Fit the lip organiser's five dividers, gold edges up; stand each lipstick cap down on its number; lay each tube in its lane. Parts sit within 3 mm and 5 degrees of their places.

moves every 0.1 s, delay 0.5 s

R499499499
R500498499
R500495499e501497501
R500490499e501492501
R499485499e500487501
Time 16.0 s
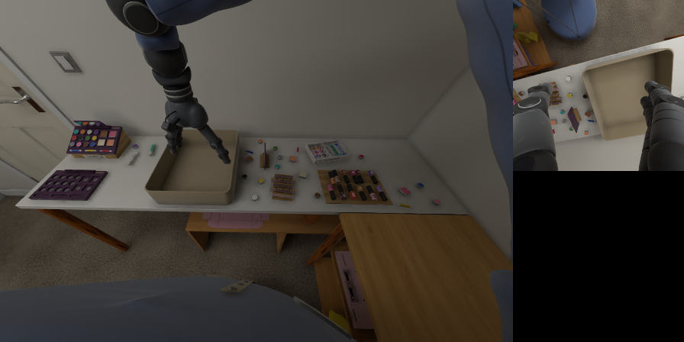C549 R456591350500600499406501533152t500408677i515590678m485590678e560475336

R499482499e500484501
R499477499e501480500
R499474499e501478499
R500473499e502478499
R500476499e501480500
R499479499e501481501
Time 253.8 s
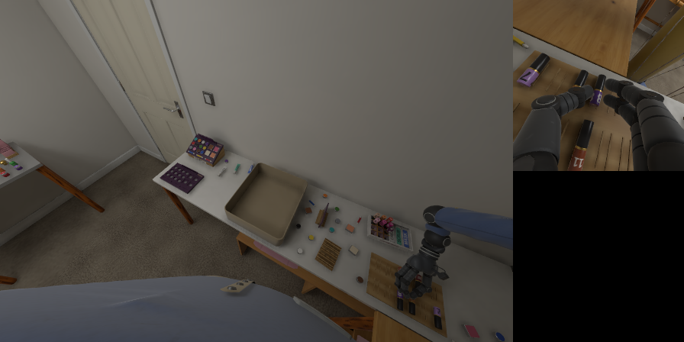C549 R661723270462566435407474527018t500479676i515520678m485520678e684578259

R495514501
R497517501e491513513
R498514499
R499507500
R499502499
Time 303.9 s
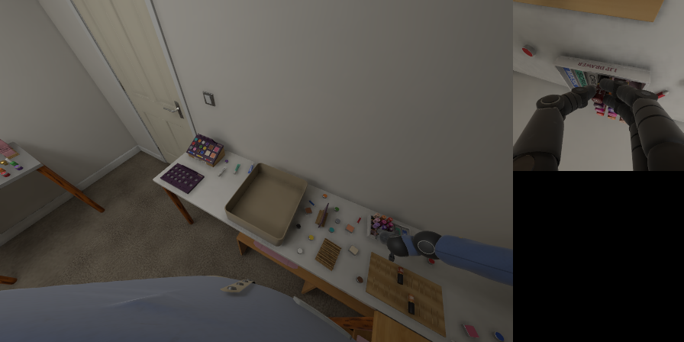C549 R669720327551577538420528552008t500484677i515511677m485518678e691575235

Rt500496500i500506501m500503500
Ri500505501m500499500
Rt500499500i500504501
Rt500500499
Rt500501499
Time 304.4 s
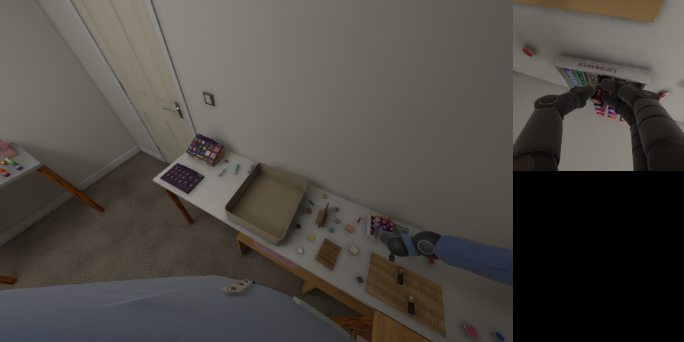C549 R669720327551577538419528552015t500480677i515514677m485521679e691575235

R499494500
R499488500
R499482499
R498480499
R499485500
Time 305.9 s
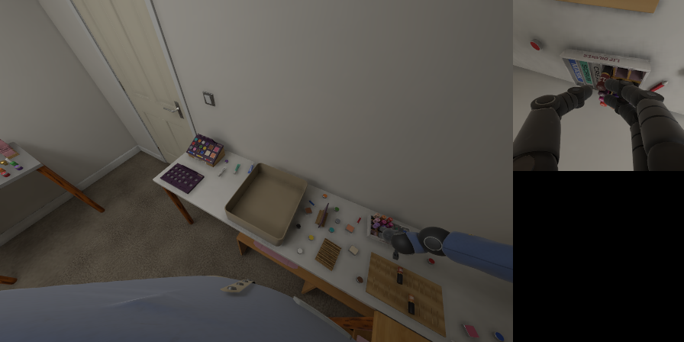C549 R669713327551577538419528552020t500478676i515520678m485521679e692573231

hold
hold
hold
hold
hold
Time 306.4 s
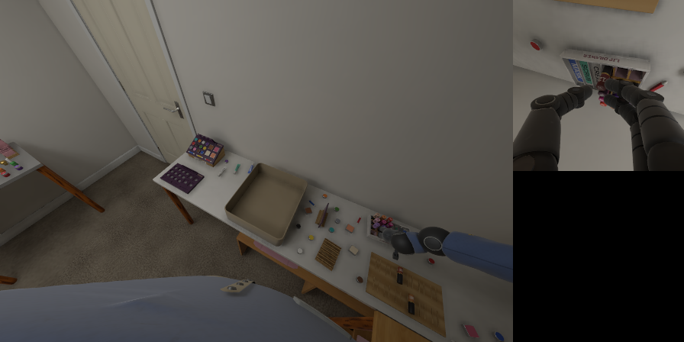C549 R669713327551577538419528552020t500478676i515520678m485521679e692573231

hold
hold
hold
hold
hold
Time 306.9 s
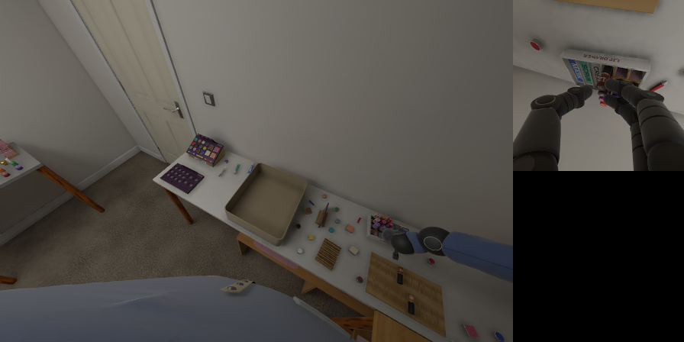C549 R669713327551577538419528552020t500478676i515520678m485521679e692573231

hold
hold
R504487502e502492496
R509477505
R514479508
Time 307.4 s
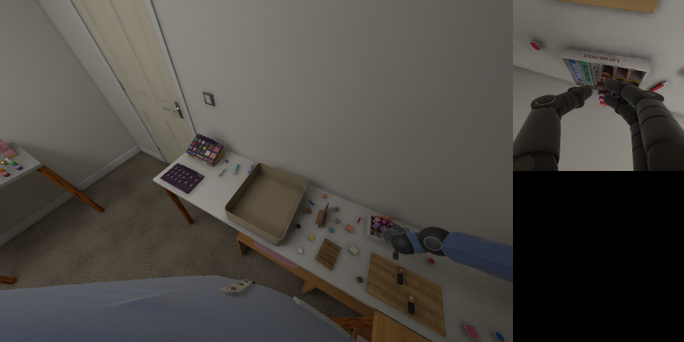C549 R669713327551577538419528552020t500478676i515520678m485521679e692573231

R515489508
R511497506
R505502503
R501505501
R499505500
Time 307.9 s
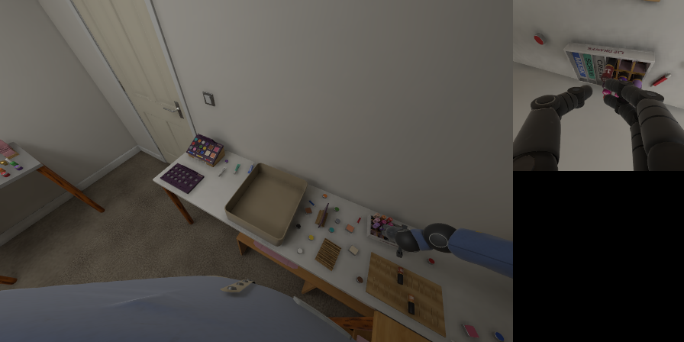C549 R672708329551577538419528552020t500478676i515520678m485521679e692570229

R498503499
hold
hold
hold
hold
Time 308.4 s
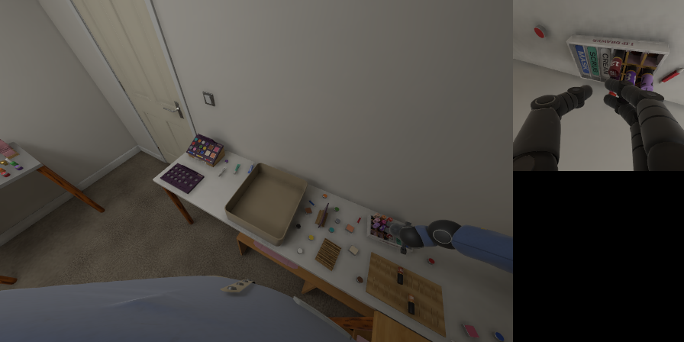C549 R676708331551577538420528552020t500478676i515520678m485521679e692569228

R499501500
R499503500
R498504500
R497502500
hold
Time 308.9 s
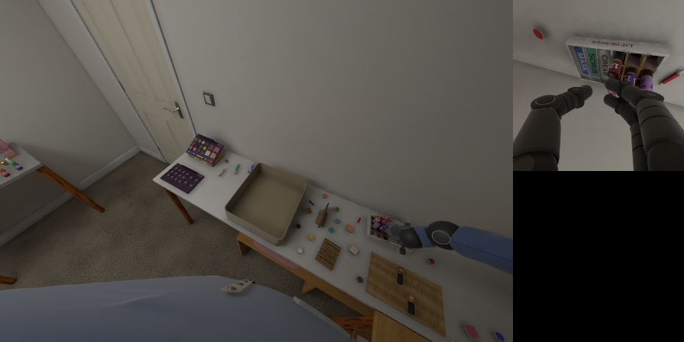C549 R676709331551577538420528552020t500478676i515520678m485521679e692570229

Ri500503501
Ri500504501
hold
Ri500505502
Ri500506502
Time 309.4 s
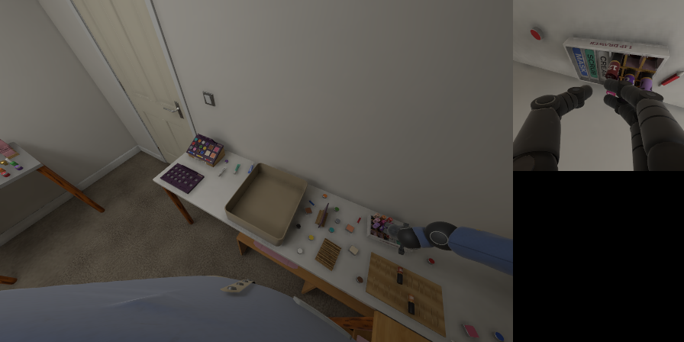C549 R676711331551577538420528552018t500478676i515518677m485521679e692571230

R499500500
R499500501i500507502
R499500502i500507503
R499500503
R500500503i500508503
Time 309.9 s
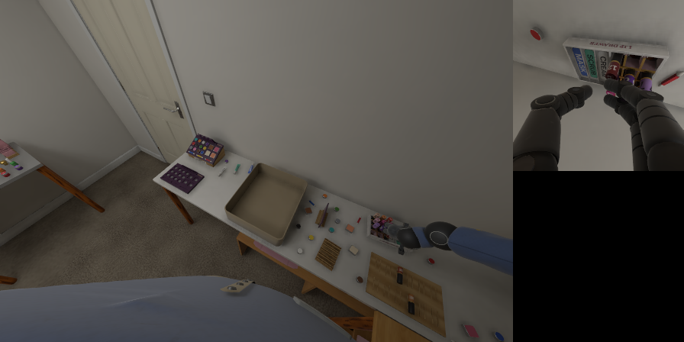C549 R676711331551577538420528552019t500478676i515518677m485521679e692571230

R500500503
R500500503i500509503
R500500502
Ri500510503
Ri500510503
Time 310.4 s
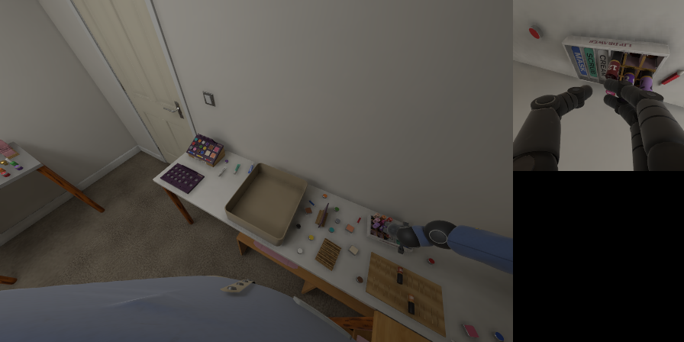C549 R676711333551577538420528552019t500478676i515518677m485521679e692571231

R500499500i500510503
R501497499i500510504
R500496499e501497499
R499496499e501496501
R498495499
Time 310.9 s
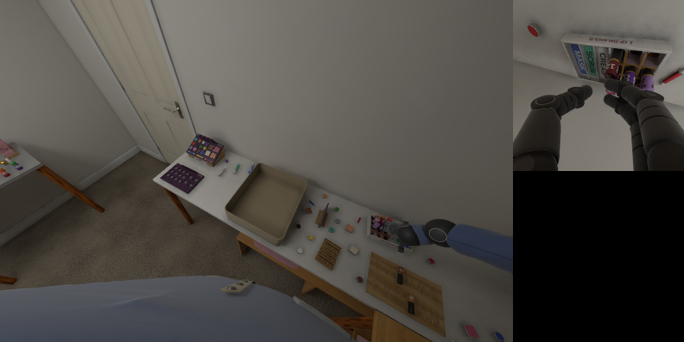C549 R677711334551577538419528552019t500478676i515519677m485521679e692571231

R498493498i500502500
R496492497i500498499
R494493495i500493497
R487495491
R481497487i500495498
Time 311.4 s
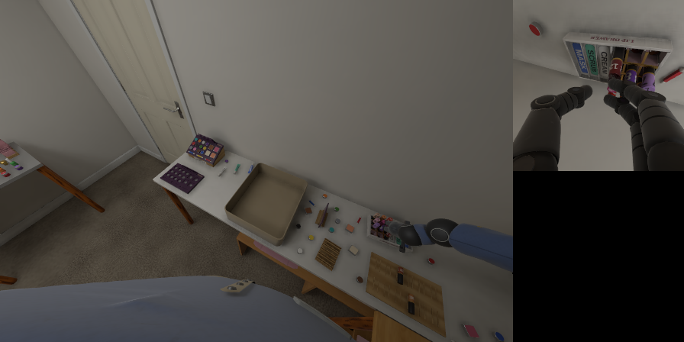C549 R677709333551577538419528552023t500478676i515527681m485521679e692570231

R481503487
R486509490
R493512495i500499500
R497512498
R498508499
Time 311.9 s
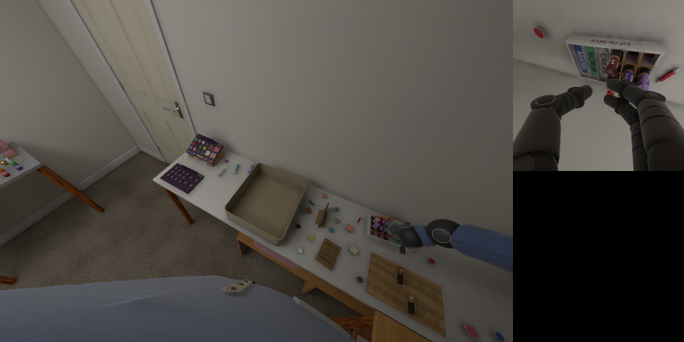C549 R674707331551577538419528552021t500478676i515523678m485521679e692569229

hold
R498498500
hold
hold
hold
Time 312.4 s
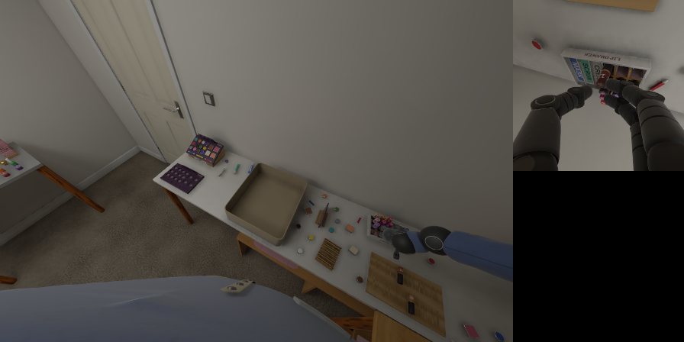C549 R669713327552577538420528552020t500478676i515521678m485521679e692572230

hold
hold
hold
hold
hold
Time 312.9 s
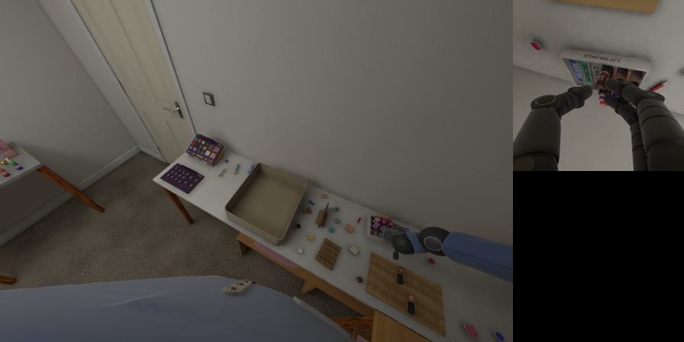C549 R669713327551577538420528552020t500478676i515521678m485521679e692573231

hold
hold
hold
hold
hold
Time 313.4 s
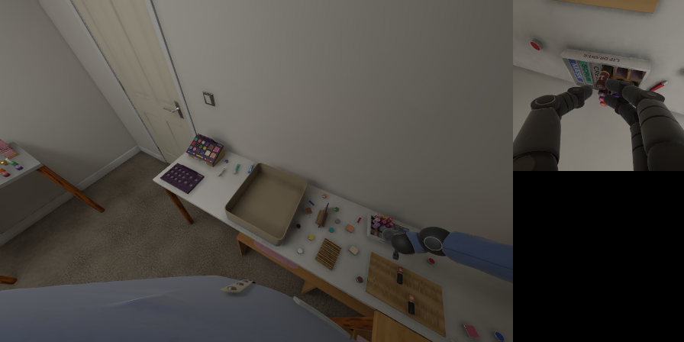C549 R669713327551577538419528552020t500478676i515521678m485521679e692573231

hold
hold
hold
hold
R504487501e502492495
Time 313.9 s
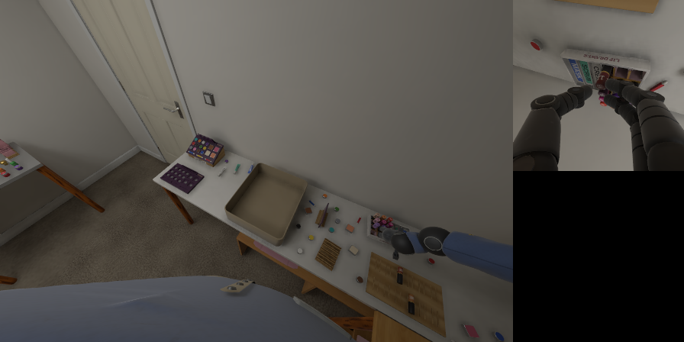C549 R669713327551577538419528552020t500478676i515521678m485521679e692573231

R510478502e503487490
R515479503
R516488503
R511497502
R505502501
